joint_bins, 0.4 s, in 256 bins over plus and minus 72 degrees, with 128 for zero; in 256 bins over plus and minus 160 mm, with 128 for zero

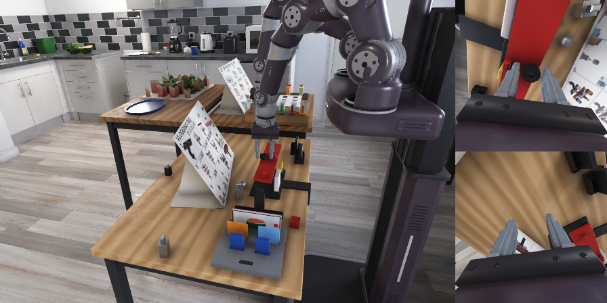R joints 14 57 -12 124 3 11 -83, 408 -276 181, 0 1 -100, -92 40 0, 52. L joints -33 22 72 66 1 18 -49, 350 0 123, 1 -2 -100, 99 16 1, 40. Torso joints 806. Base. Camera 205 971 607, 26 -86 -43, -96 -27 -3

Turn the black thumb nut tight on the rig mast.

128 128 128 128 128 128 128 142 127 128 130 126 124 128 220 110 129 128 128 128
